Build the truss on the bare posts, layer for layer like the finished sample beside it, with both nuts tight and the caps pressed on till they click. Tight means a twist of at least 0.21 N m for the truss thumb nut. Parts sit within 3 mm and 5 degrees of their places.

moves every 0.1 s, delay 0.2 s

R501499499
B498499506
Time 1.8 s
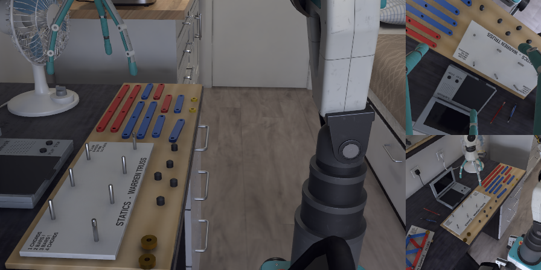C527 R445568467500600500496500400175t500404700i583548700m417548700e489483543

B493497520
B487494538
B483492552
B481491558
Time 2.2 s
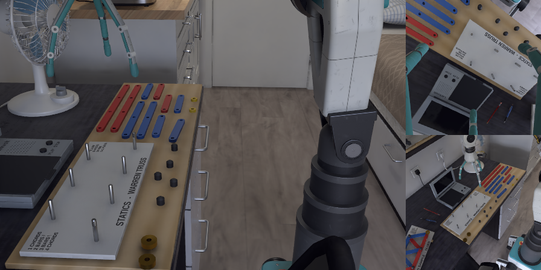C527 R446568462500600500500500400175t500404700i583548700m417548700e488483541

B482491555
B486493545
B492496527
hold
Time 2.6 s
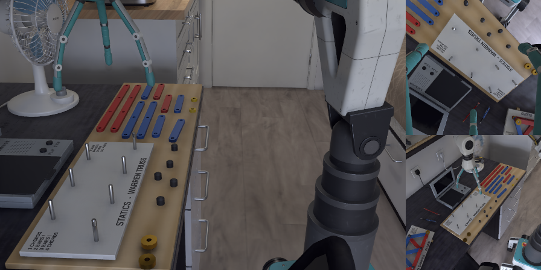C527 R455568445500600500516500401175t500404700i583548700m417548700e483483530

hold
hold
hold
hold
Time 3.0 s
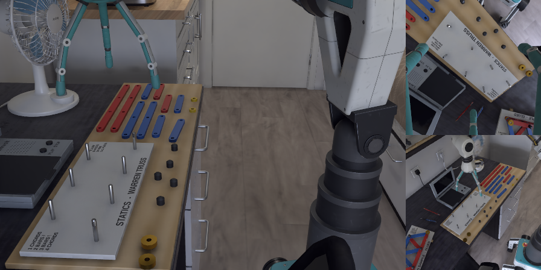C527 R456568442500600500519500402175t500404700i583548700m417548700e481483526

hold
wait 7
R500493503t500502500i498499500m502499500
R500488508500498500500t500508500i493496500m507496500
R498486519500495500500t500512500i490494500m510494500
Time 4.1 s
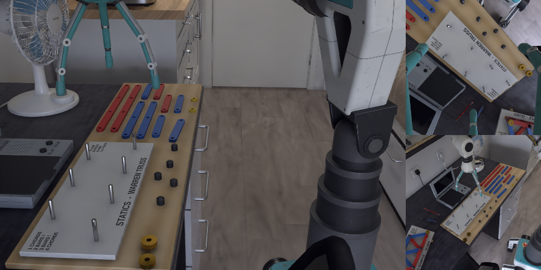C527 R456568442500600500519500402175t500404700i583548700m417548700e481483526

R496489530500491500500t500511500i490495500m510495500
R493493542500488500500t500511500i491495500m509495500
R491497551500485500500t500511500i491495500m509495500
R490498559501483500500t500511500i491494500m509494500
